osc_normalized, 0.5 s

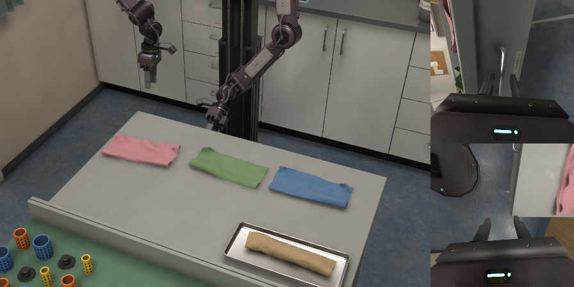R 382 -164 942, 18 1 -98, 97 17 17, 51. L 422 86 766, 87 0 -50, -50 0 -87, 34. Base. Camera 1916 819 2069, -71 -33 -62, -41 91 -1

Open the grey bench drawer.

[0.000, 0.000, 0.000, 0.000, 0.000, 0.000, 0.08, 0.075, 0.001, -0.047, 0.000, 0.000, 0.000, 0.39, 0.000, 0.000, 0.000]
